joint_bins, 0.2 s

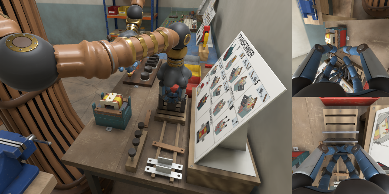R joints 22 64 -88 85 69 -81 102, 697 43 105, -1 18 -98, 76 -64 -12, 7, tips 0 -14 178, 13 -2 177, -1 14 177, -14 2 178. L joints 53 106 -138 135 72 0 37, 448 103 185, 6 -71 -70, -75 44 -50, 35, tips 0 27 179, 28 0 179, 0 -28 179, -27 0 179. Torso joints 471. Base. Camera 788 -573 542, -27 77 -58, 95 32 0

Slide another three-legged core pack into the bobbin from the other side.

141 131 132 146 136 126 130 0 128 128 128 128 128 128 128 128 128 128 128 128 128 128 128 128 128 128 128 46 128 128 128 128 128 128 128 128 128 128 128 128 128 128 128 128
